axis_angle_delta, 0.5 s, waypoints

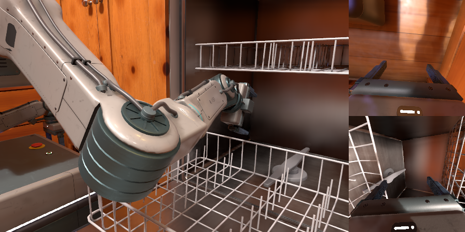R 605 -497 378, 91 0 -42, 42 2 91, 110. L 358 311 145, 0 0 -100, 0 100 0, 110. Camera -109 -811 551, 74 63 -23, 65 -76 -1

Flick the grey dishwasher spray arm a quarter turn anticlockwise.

done
